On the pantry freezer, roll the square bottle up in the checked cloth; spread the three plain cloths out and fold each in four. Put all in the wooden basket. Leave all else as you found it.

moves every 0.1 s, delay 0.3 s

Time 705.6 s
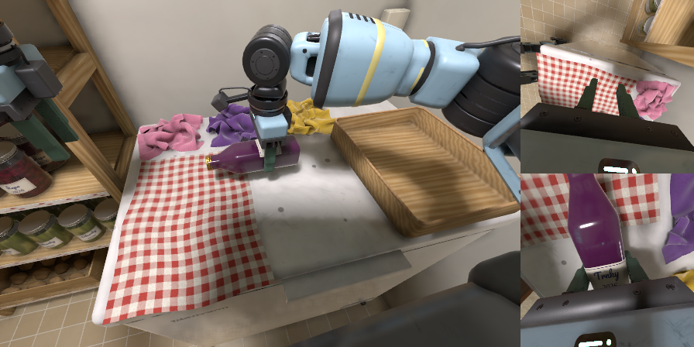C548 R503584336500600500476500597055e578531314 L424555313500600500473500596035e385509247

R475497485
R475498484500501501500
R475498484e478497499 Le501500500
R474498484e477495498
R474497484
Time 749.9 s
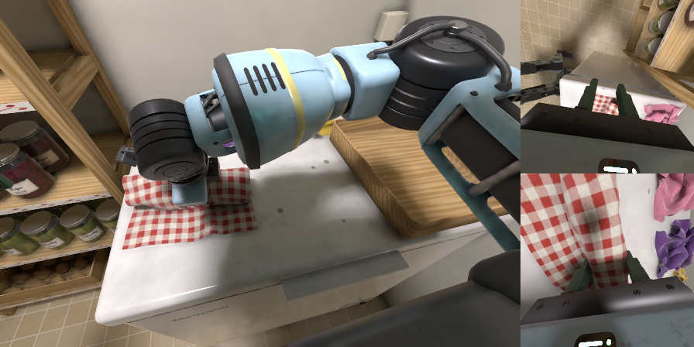C548 R471587319493588546487453587057e550526313 L406561293499600500477500597034e370517226

R499499502516500502500
R499499502516500502500
R500500501516500502500
R500500502515500502500
R500500502514500502500
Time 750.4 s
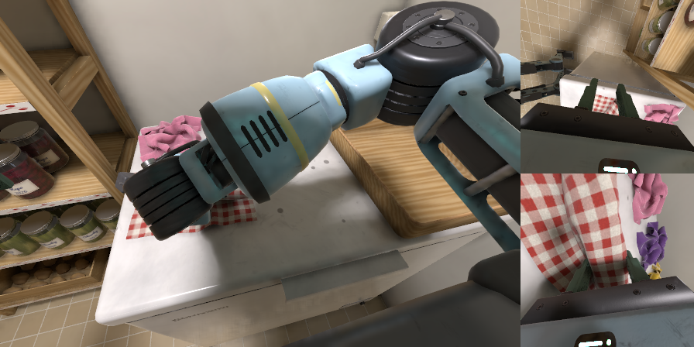C548 R471587320489570570490429570057e545523311 L406561293499600500477500597034e370517227

R500500502513501502500
R500500501512501501500
R500500500507500501500
hold
hold
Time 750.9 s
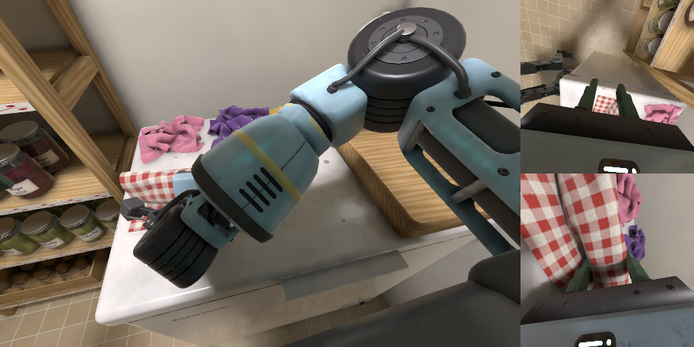C548 R471587321487549586493413549057e538524309 L406561293499600500477500597034e370517226

hold
R500500500500500500510
R500500500500500500505
hold
hold
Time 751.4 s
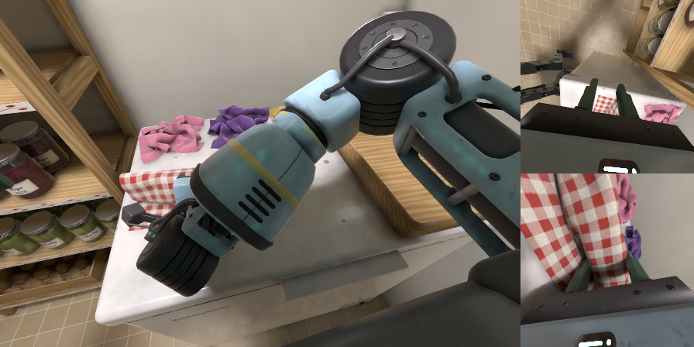C548 R471587321486546588493411545057e536525309 L406561293499600500477500597034e370517226

hold
hold
R501501497
R501501493
R501500490e494499497
R501500489e494498497
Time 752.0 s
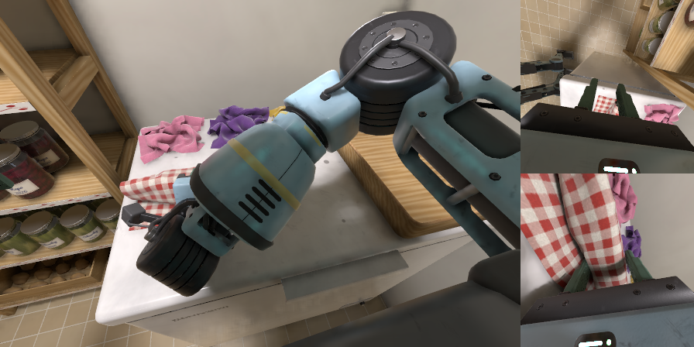C548 R471587321486546588494411545062e536525309 L406561293499600500477500597034e370517227

R502501488
R502500487500501500503
R502499486
R501498484498500500509e494493496
R501492486493500499500e500488497
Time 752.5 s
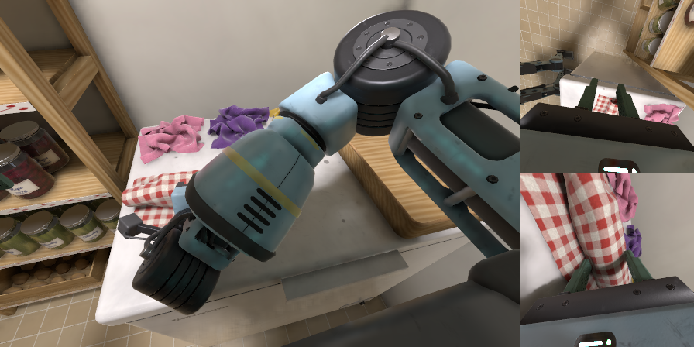C548 R471587317486546588494411545062e534525308 L406561293499600500477500597034e370517227

R502489489487500497509e513488503
R502485494485500498500e519489505
R501485496484500498500e518491504
R500487498484500498500
R500490500484500498500
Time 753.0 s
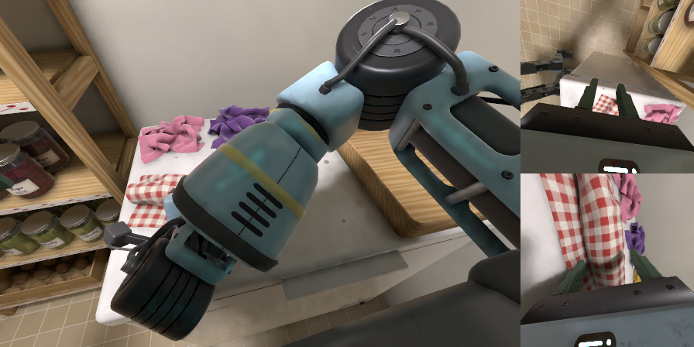C548 R473584309488554583492416553082e534521307 L406561293499600500477500597034e370517227

R500492504484500498500
R500492506484500498500
R500492508484500499500
R500493508485500499503
R500496508485500498500
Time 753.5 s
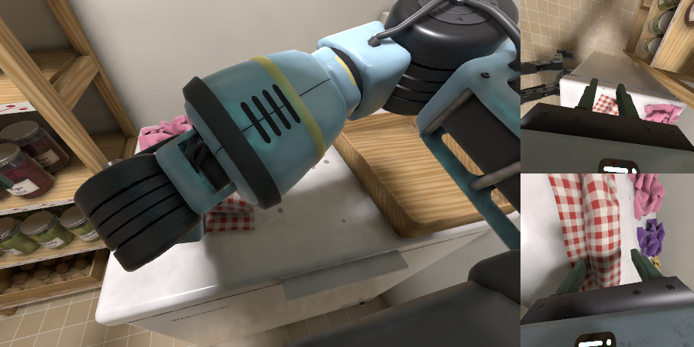C548 R473578308491575566489434574082e544519310 L406561293499600500477500597034e370517227

R499498508484500498500
R498500508484500498500
R498502508485500498500
R498504509485500498500e498507501
R498506509484500498500
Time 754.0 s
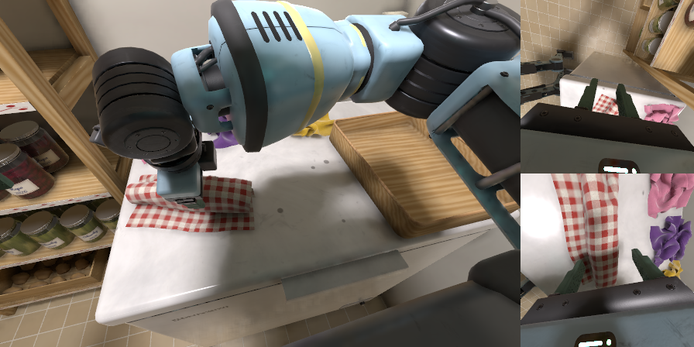C548 R472574313495593537487462592085e551522312 L406561293499600500477500597034e370517227

R497509509485500498500
R497510509486500499500
R498507505491500499500
R500502502
hold
